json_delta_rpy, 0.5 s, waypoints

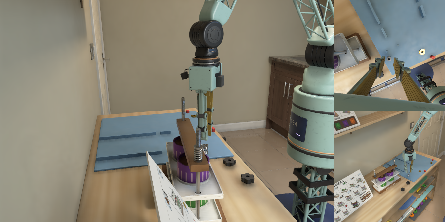R 672 226 97, 0 2 -100, -59 -81 -1, 36. Camera 957 1107 486, -16 -93 -32, -98 17 -3

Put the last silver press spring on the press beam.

{"arm": {"position": {"x": -1.6, "y": 2.7, "z": -50.0}, "rotation": {"roll": -1.2, "pitch": -0.2, "yaw": 0.4}}}
